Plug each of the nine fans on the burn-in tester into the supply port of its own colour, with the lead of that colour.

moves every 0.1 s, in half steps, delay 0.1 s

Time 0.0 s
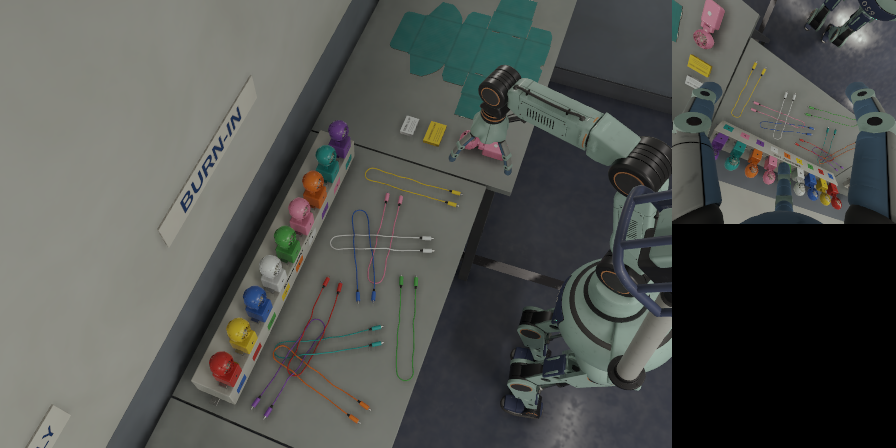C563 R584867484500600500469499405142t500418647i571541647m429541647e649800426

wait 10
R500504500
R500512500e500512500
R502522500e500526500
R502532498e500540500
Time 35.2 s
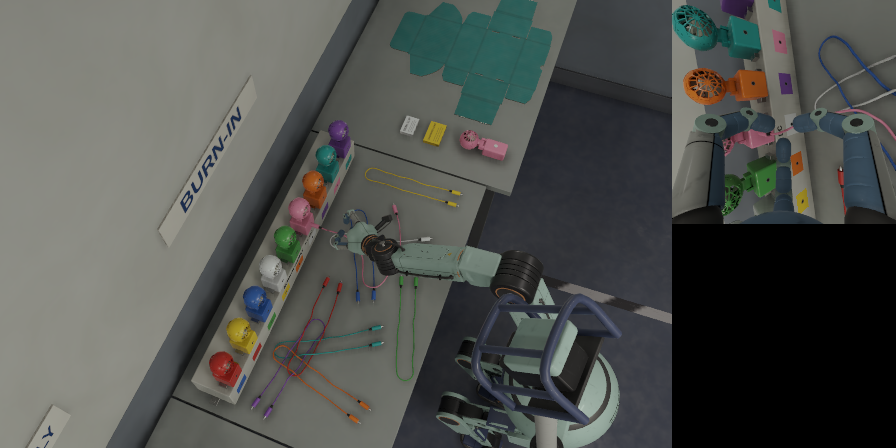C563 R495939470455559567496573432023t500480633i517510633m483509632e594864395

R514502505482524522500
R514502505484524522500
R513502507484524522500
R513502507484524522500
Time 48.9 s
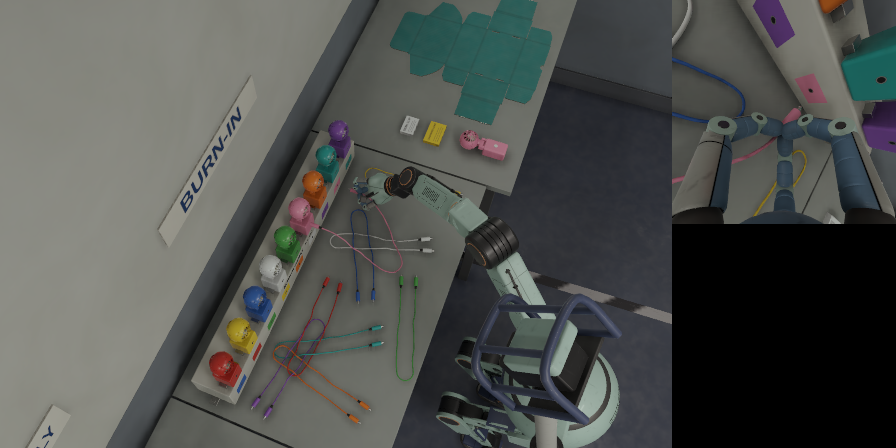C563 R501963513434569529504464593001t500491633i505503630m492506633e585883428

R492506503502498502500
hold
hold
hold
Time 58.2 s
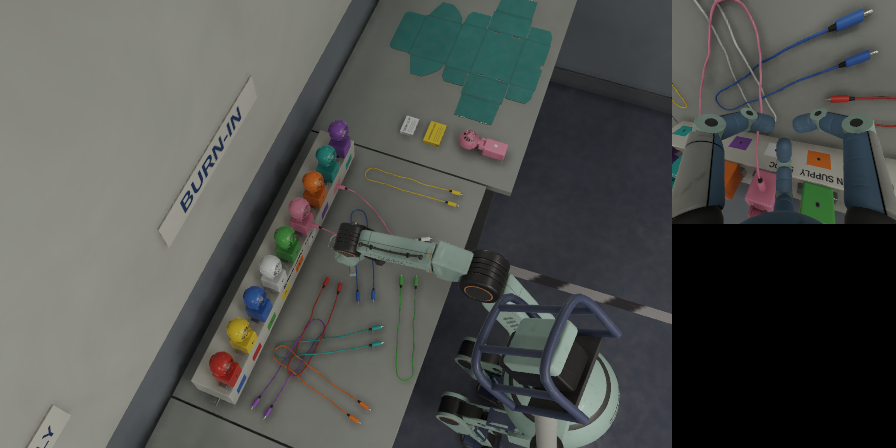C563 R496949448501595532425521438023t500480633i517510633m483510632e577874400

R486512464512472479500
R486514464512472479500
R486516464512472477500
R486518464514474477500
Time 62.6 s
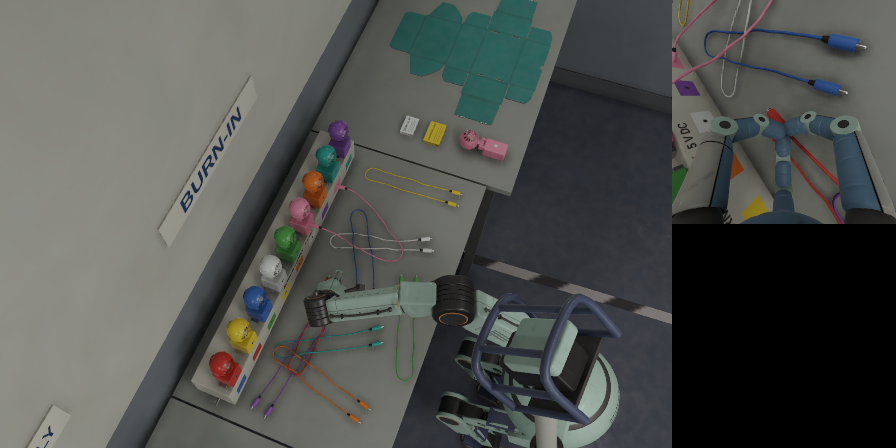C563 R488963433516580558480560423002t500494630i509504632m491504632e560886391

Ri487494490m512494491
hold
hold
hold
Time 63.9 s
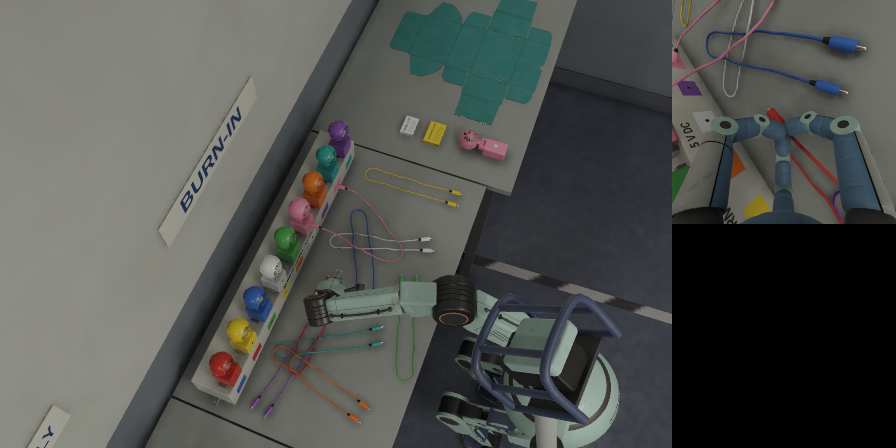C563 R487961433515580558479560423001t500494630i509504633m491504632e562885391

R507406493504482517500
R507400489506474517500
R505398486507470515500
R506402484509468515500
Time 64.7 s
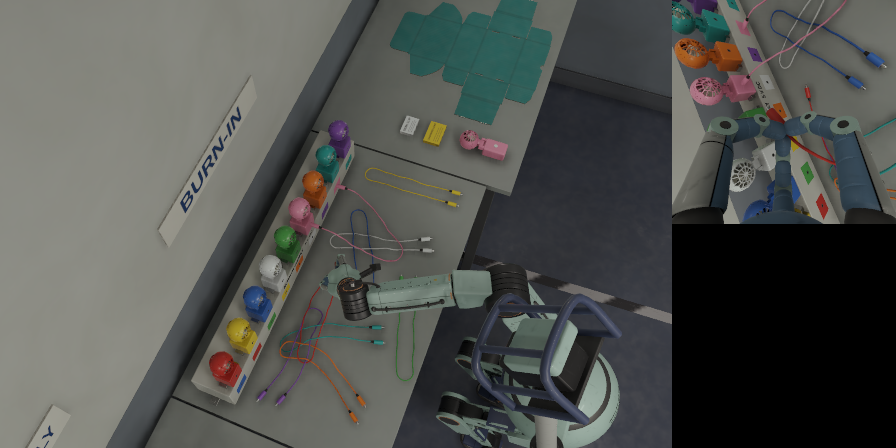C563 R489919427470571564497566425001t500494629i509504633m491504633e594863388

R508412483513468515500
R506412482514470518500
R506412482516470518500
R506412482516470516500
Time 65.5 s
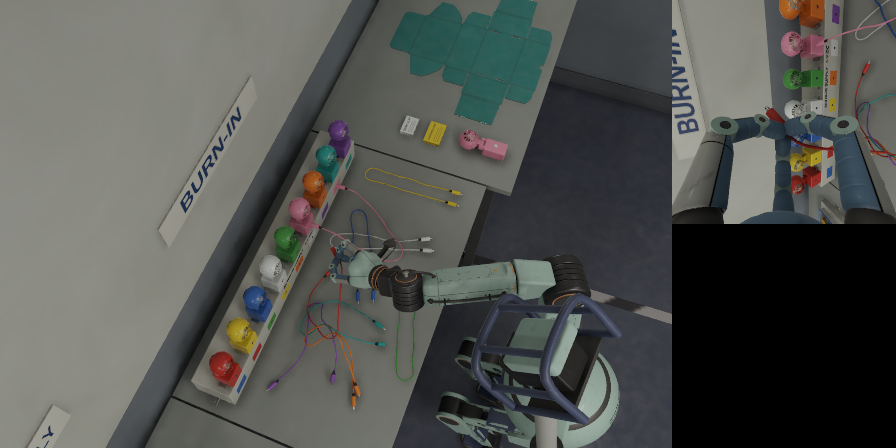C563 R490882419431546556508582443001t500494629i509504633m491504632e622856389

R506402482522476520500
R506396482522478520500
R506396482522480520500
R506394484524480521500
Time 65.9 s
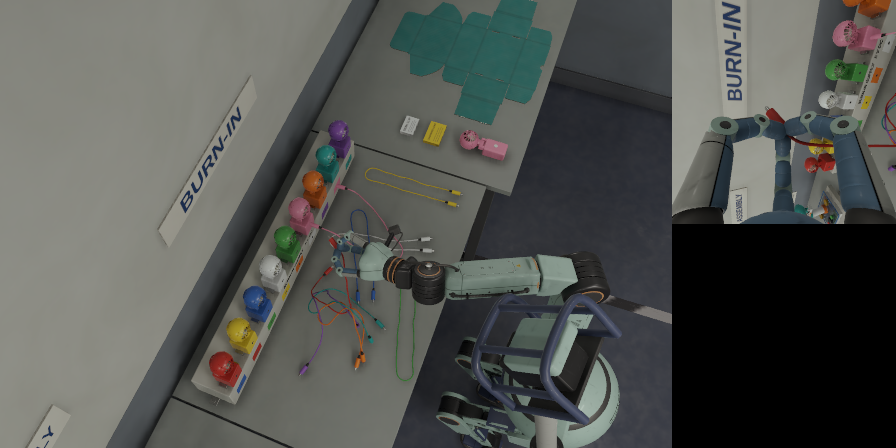C563 R491859415416526548504591458001t500494629i509504633m491504632e630856390

R506398484522482520500
R503396486522486520500
R503394486522488520500
R501394486520488520500
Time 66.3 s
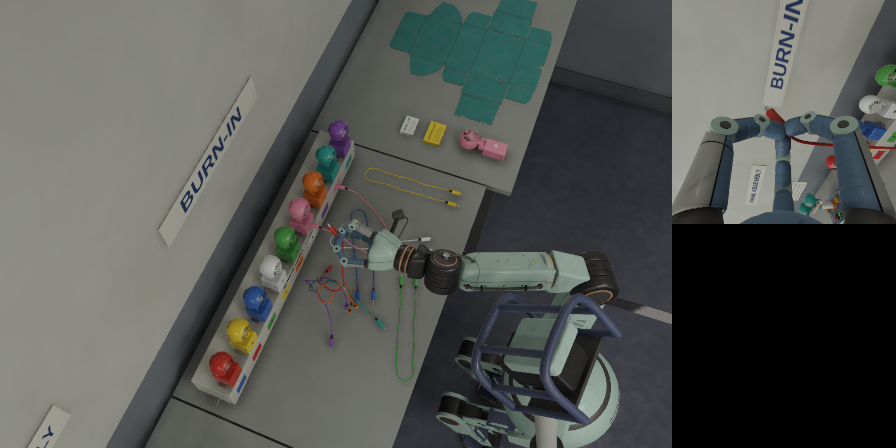C563 R491833411408503539493597476001t500494629i509504633m491504632e633856390

R503394488518490522500
R503394490516494524500
R503396492514496524500
R501394494510496523500
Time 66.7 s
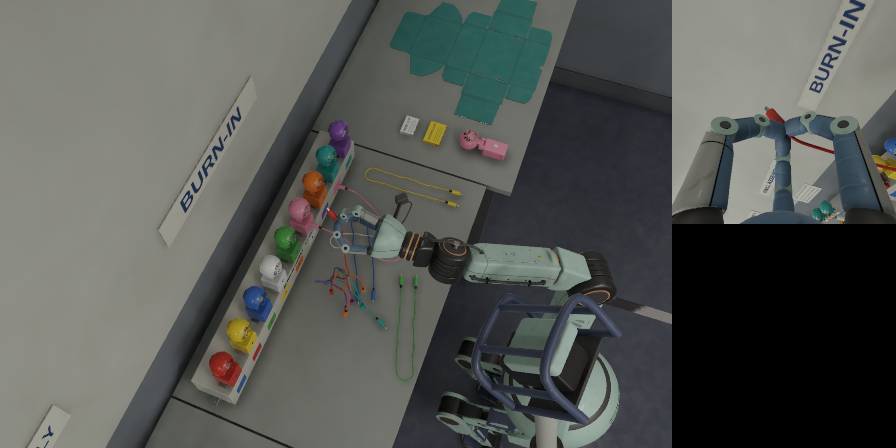C563 R492812409407486534480597486001t500494629i509504633m491504632e629856390

R500394496504496524500
R500394496500498524500
R500408498498498522500
R498424500498498520500
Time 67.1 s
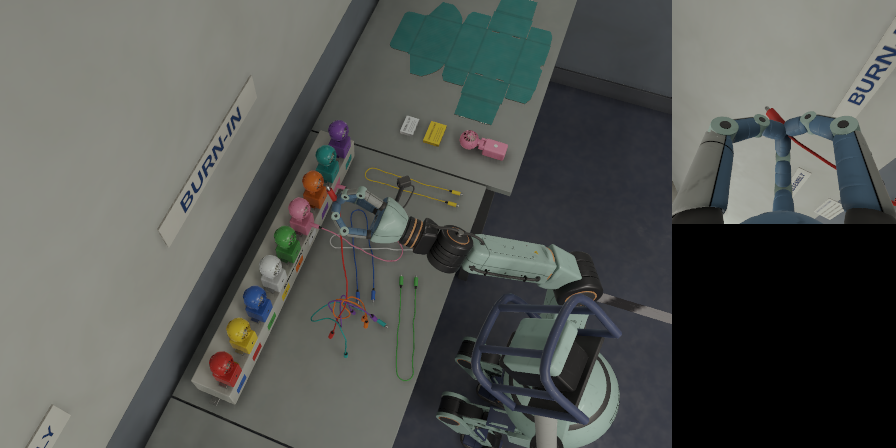C563 R492787408410469532463592487001t500494629i509504633m491504632e620856389

R500456500499500514500
R500484500
hold
hold
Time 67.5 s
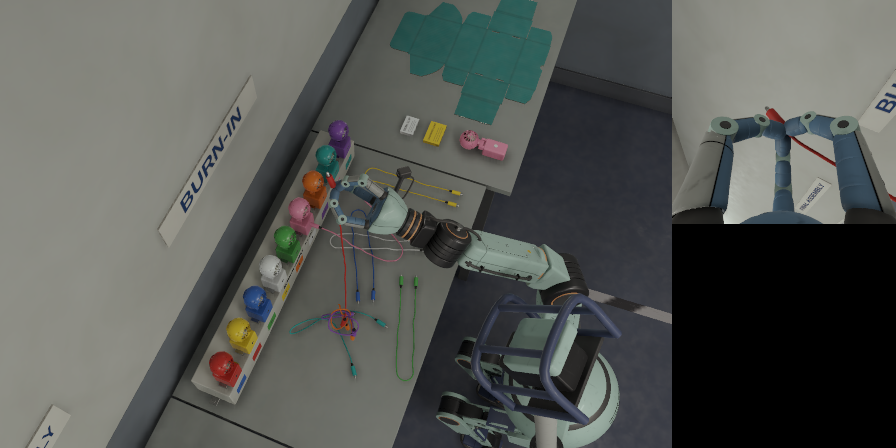C563 R492781408412464532458590486001t500494629i509504633m491504632e616857389

hold
hold
hold
hold
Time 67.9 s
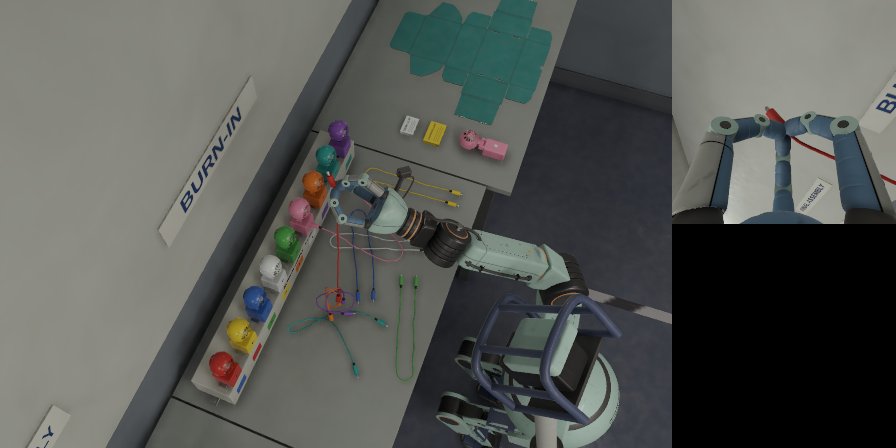C563 R492781408412464532458590486001t500494629i509504633m491504632e616857389

hold
hold
hold
hold
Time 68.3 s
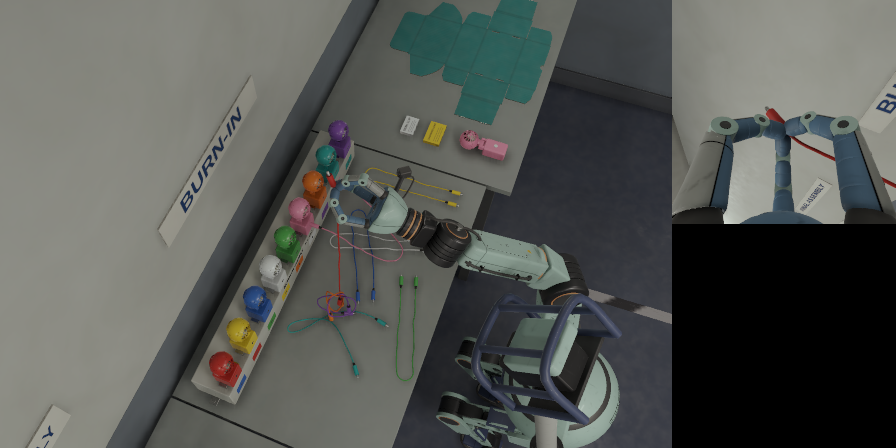C563 R492781408412464532458590486001t500494629i509504633m491504632e616857389

hold
hold
hold
hold
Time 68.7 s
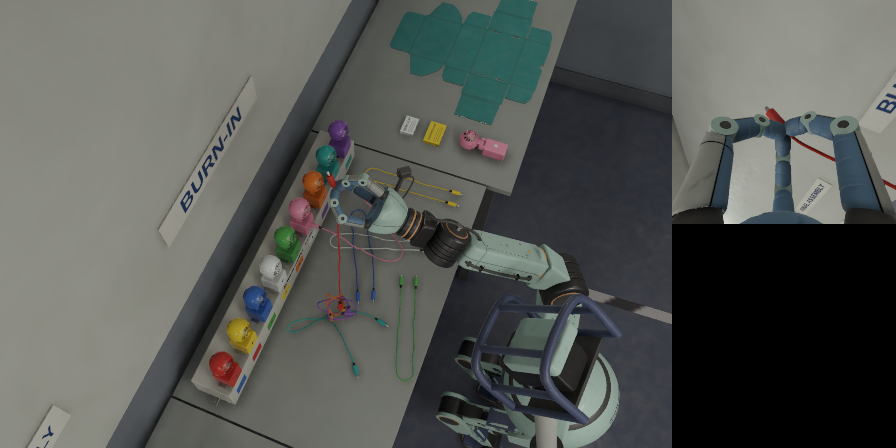C563 R492781408412464532458590486001t500494629i509504633m491504632e616857389

hold
hold
hold
hold
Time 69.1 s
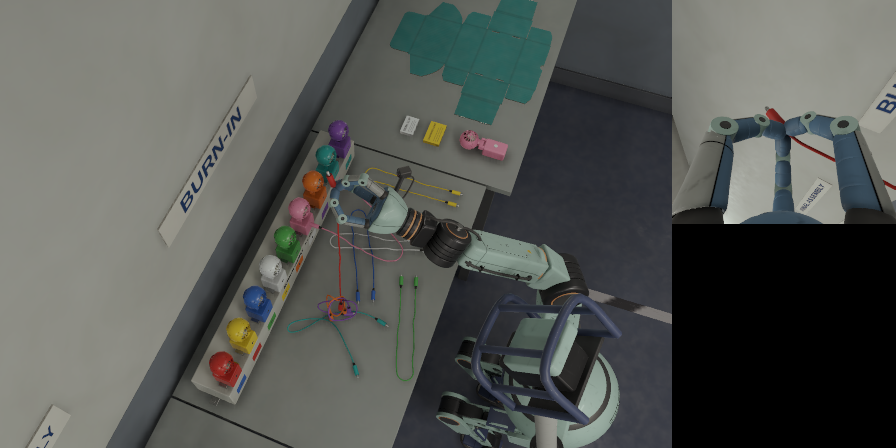C563 R492781408412464532458590486001t500494629i509504633m491504632e616857389

hold
hold
hold
hold
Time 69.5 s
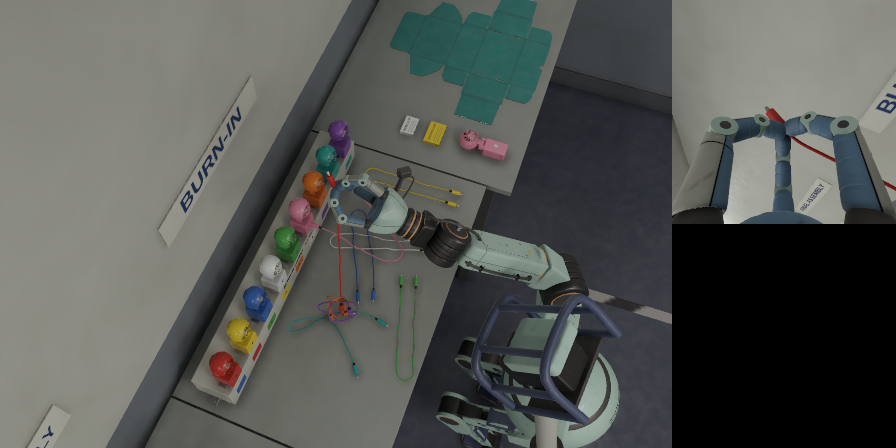C563 R492781408412464532458590486001t500494629i509504633m491504632e616857389

hold
hold
hold
hold
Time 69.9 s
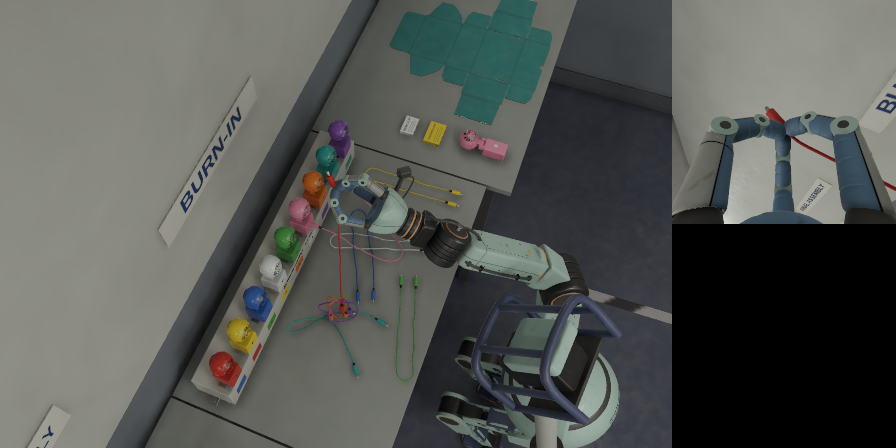C563 R492781408412464532458590486001t500494629i509504633m491504632e616857389

hold
hold
hold
hold
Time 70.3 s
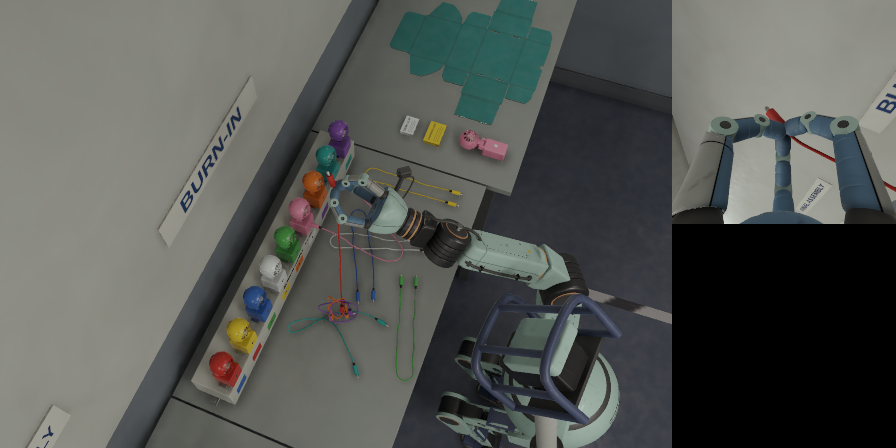C563 R492781408412464532458590486001t500494629i509504633m491504632e616857389

hold
hold
hold
hold
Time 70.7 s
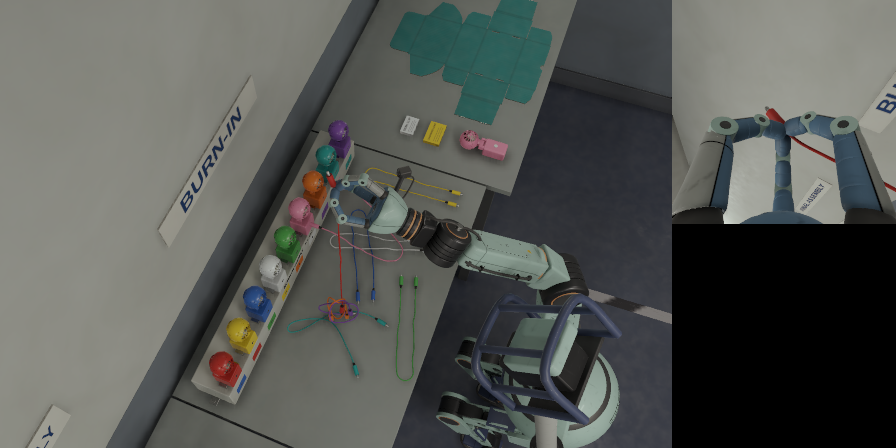C563 R492781408412464532458590486001t500494629i509504633m491504632e616857389

hold
hold
hold
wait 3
R498512496
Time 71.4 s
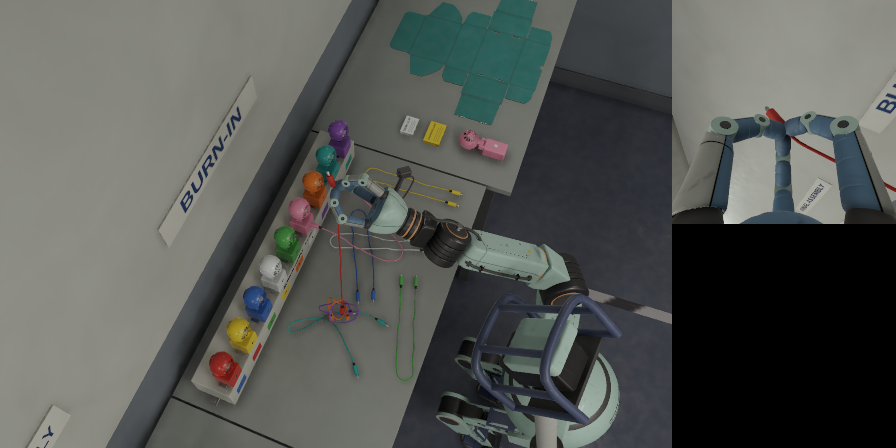C563 R492781408412464532458590486001t500494629i509504633m491504632e616857389

R495526491
R493538485
R492548481
R490552477
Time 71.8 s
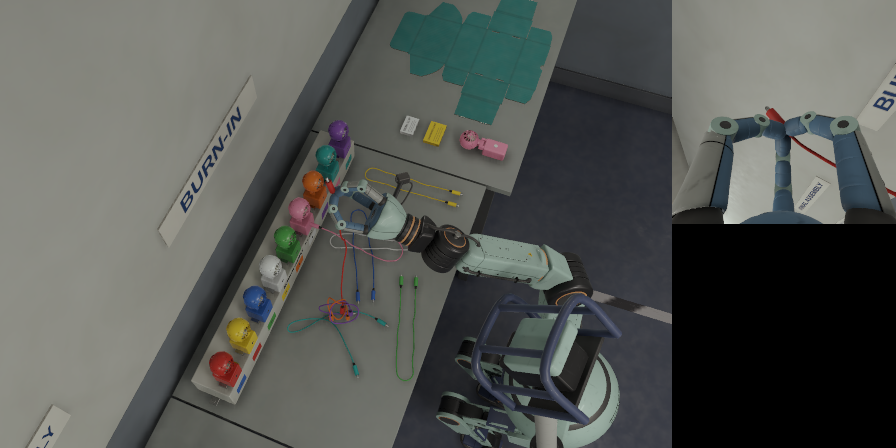C563 R491787405412464532458590486001t500494629i509504633m491504632e620856390

R489550473
R487550471
R487550469
R487546469
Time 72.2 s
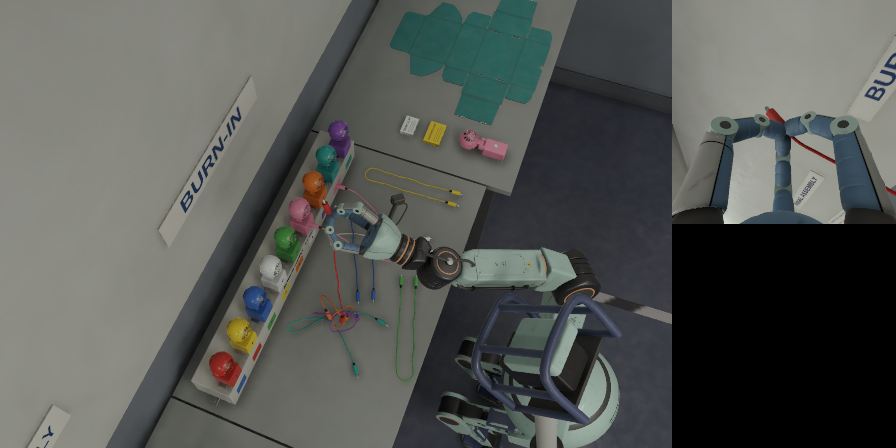C563 R488800398412464532458590486001t500494629i509504633m491504632e623856392

R483544466
R482542462
R482540460
R482534460
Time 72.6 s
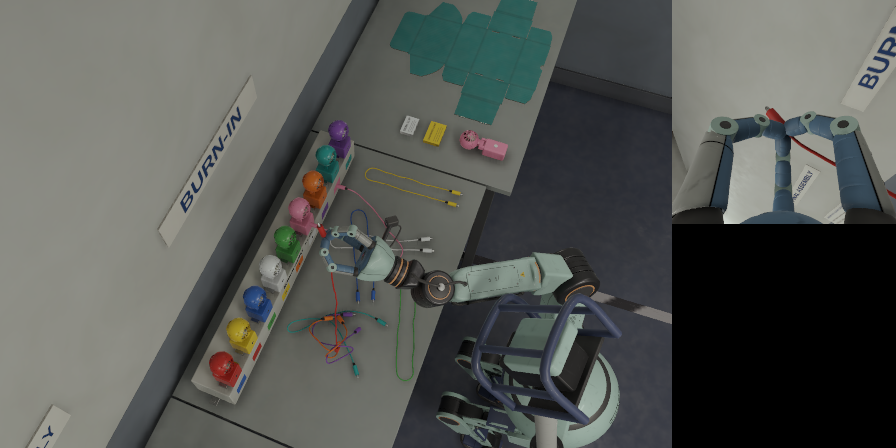C563 R485809390412464532458590486001t500494629i509504632m491504632e621857392

R482530460
R484524464
R489516475
R493508487
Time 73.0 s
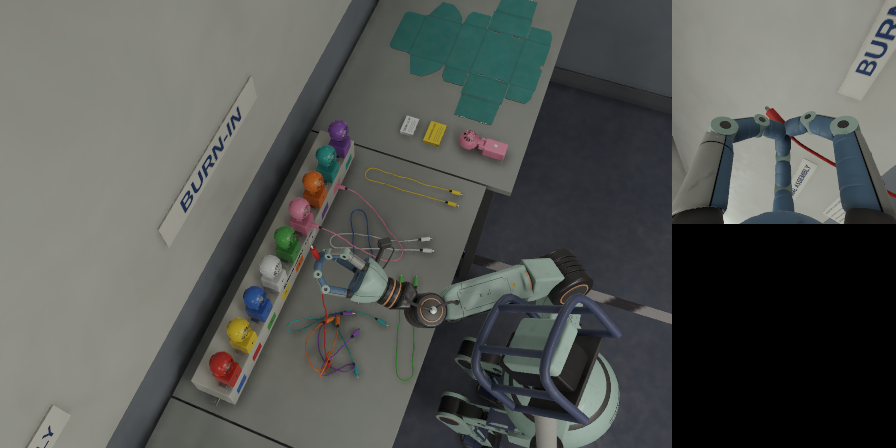C563 R482814383412464532458590486001t500494629i509504632m491504632e617857391

R498502496
hold
hold
hold
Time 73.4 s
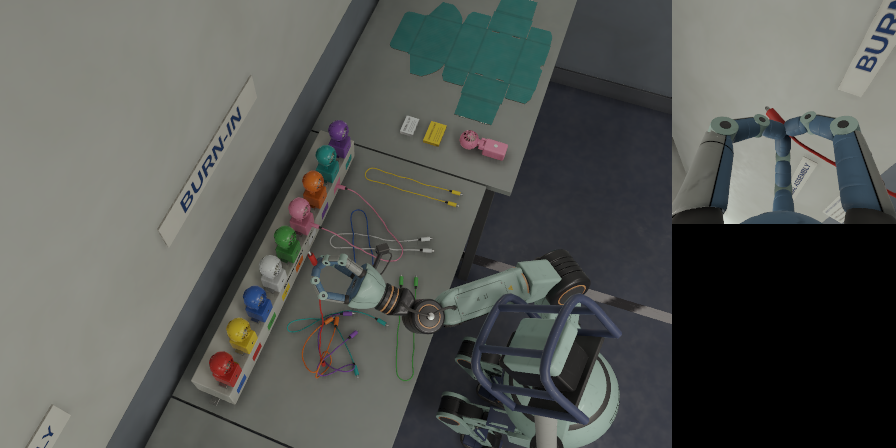C563 R481815382412464532458590486001t500494629i509504632m491504632e616857391

hold
R500500500500500502500
hold
hold
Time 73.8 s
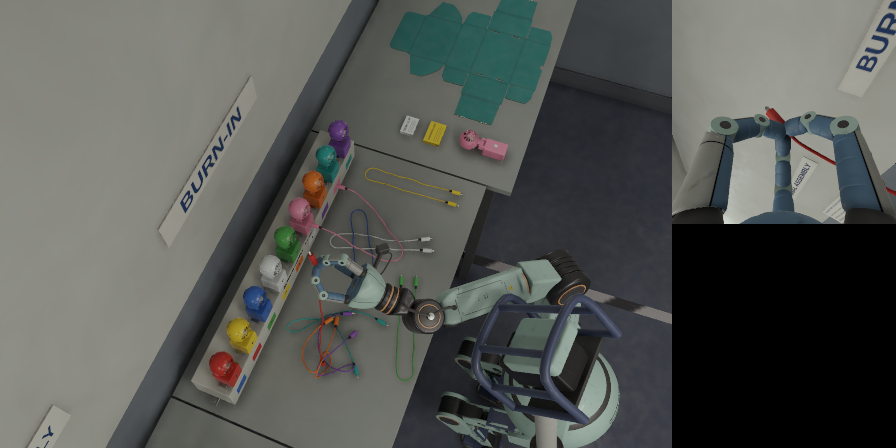C563 R481815382413464532458590486001t500494629i509504632m491504632e616857391

hold
hold
hold
R496488504
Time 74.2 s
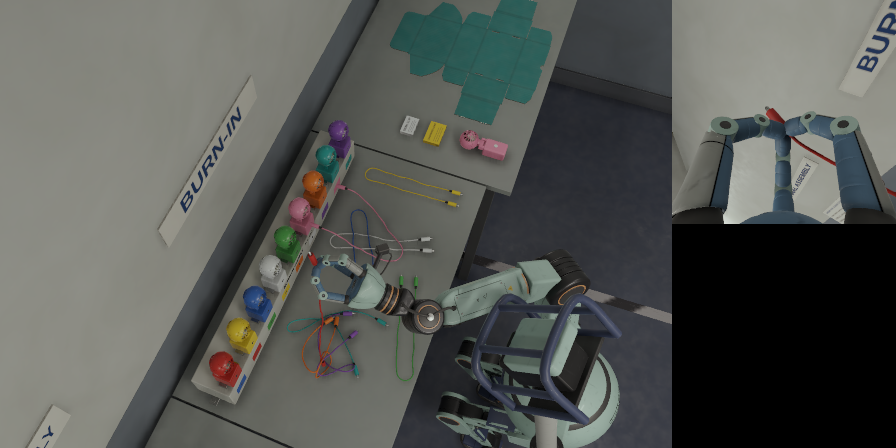C563 R481815382413464532458590486001t500494629i509504632m491504632e616857391

R491476505
R489464507
R489454507
R491450507
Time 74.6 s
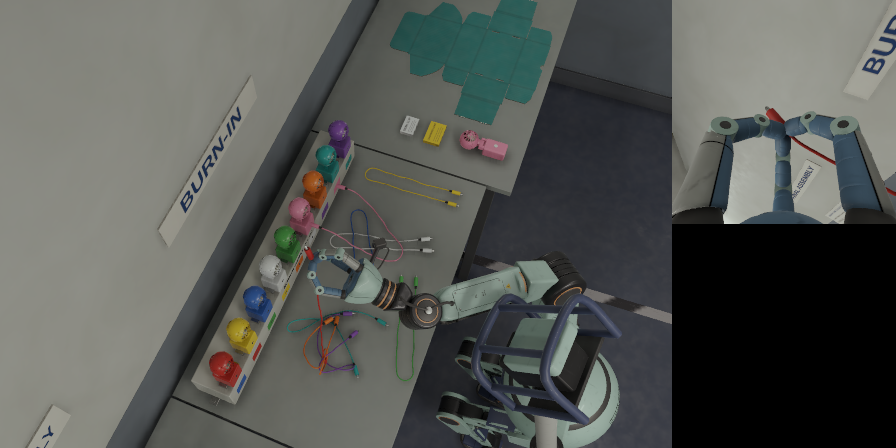C563 R479806384413464532458590486001t500494629i509504632m491504632e613857390

R493456505
R498474502
hold
hold
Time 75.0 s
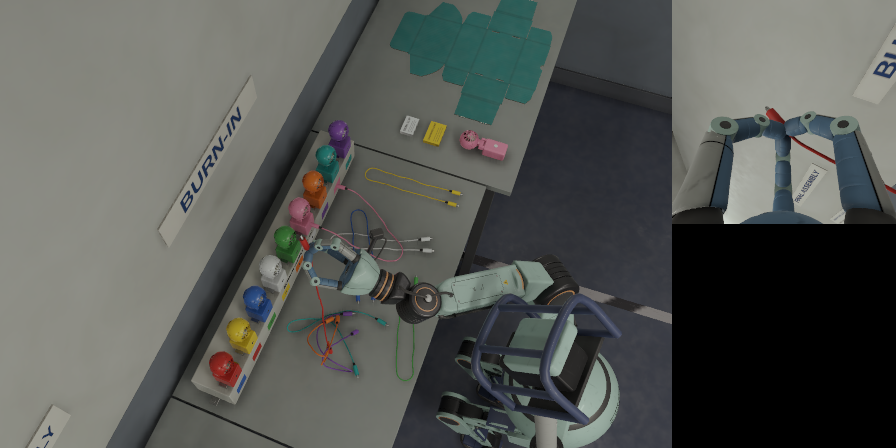C563 R478801384412464532458590486001t500494629i509504632m491504632e610858389

hold
hold
hold
hold
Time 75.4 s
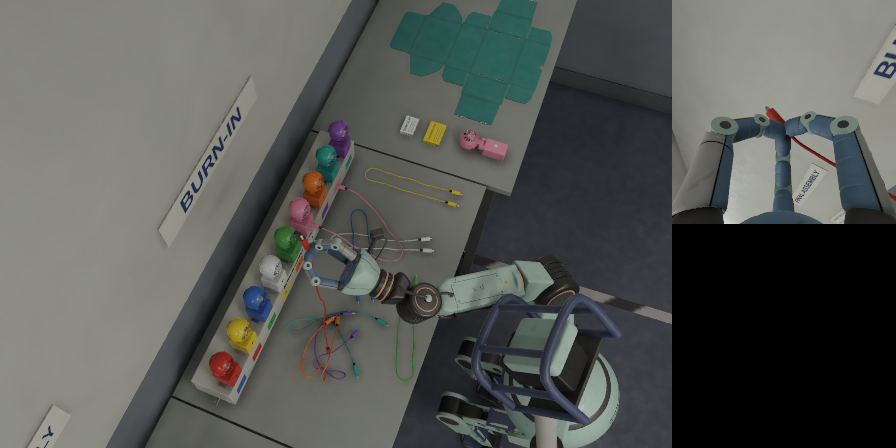C563 R478801384413463532457589486001t500494629i509504632m491504632e610858389

hold
hold
hold
hold
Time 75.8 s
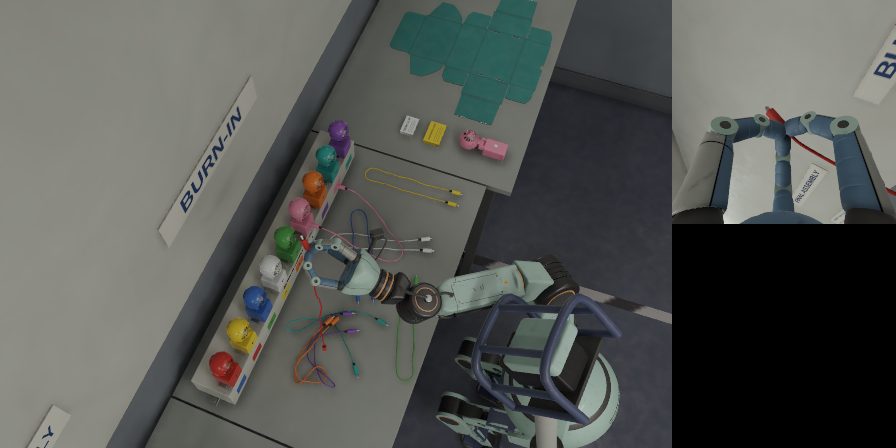C563 R478801384413463532457589486001t500494629i509504632m491504632e610858389

hold
hold
hold
hold
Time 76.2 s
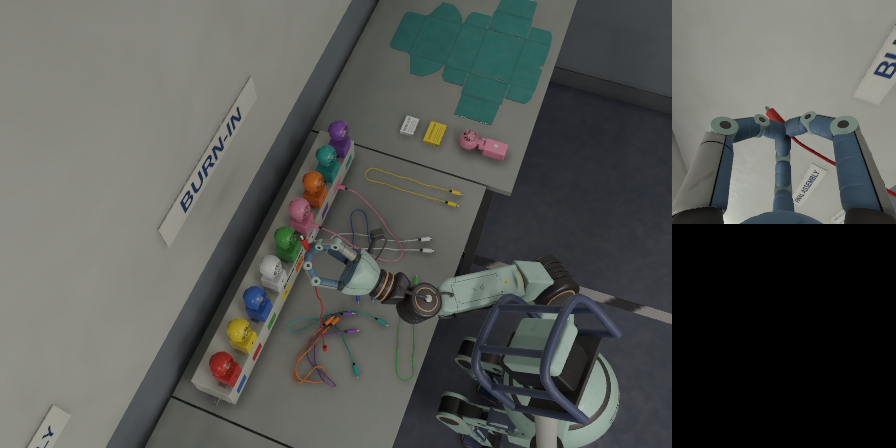C563 R478801384413463532457589486001t500494629i509504632m491504632e610858389

hold
hold
hold
hold
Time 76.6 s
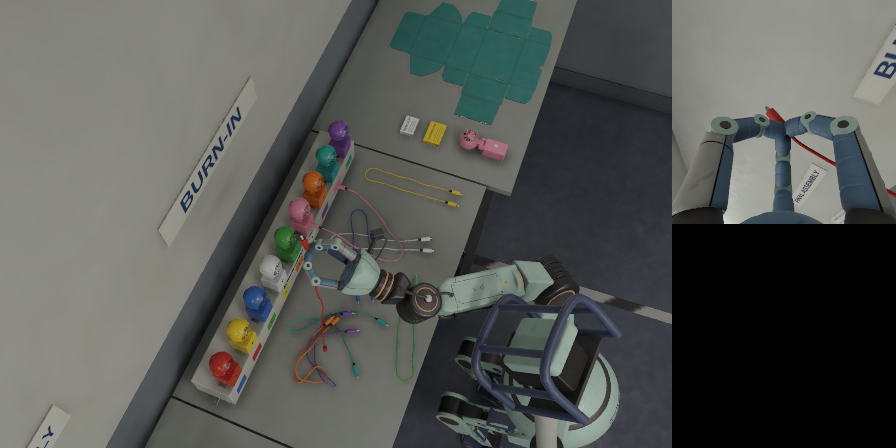C563 R478801384413463532457589486001t500494629i509504632m491504632e610858389

hold
hold
hold
hold
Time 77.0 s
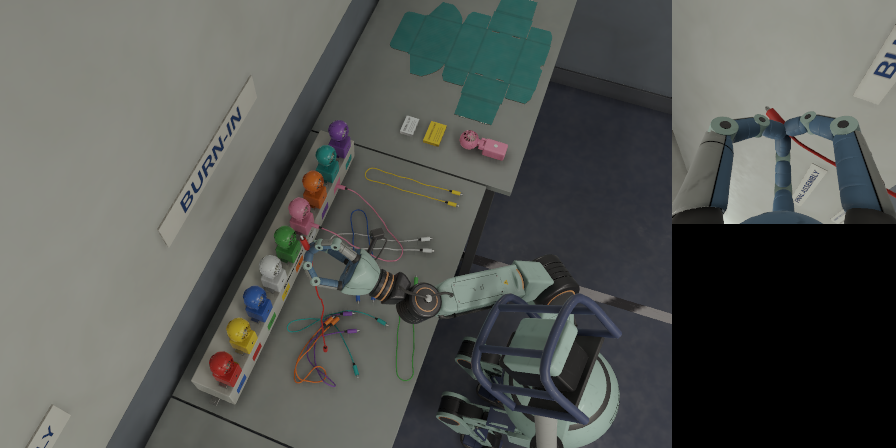C563 R478801384413463532457589486001t500494629i509504632m491504632e610858389

hold
hold
hold
hold
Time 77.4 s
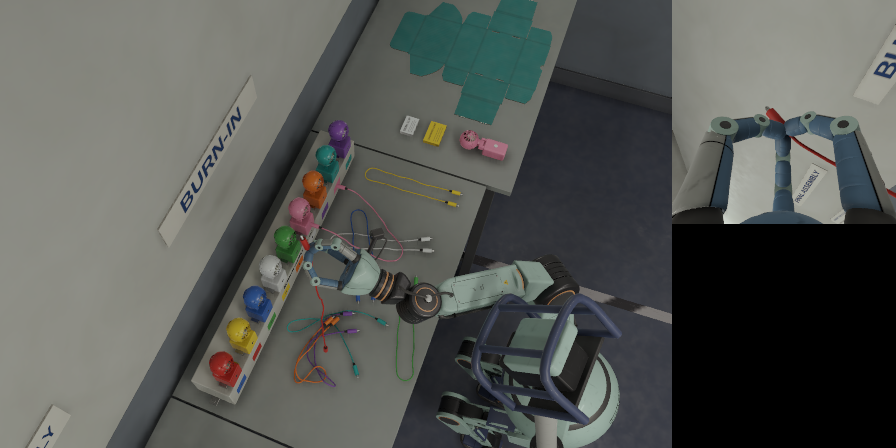C563 R478801384413463532457589486001t500494629i509504632m491504632e610858389

hold
hold
R496522500499498492500
R490548499497496486500
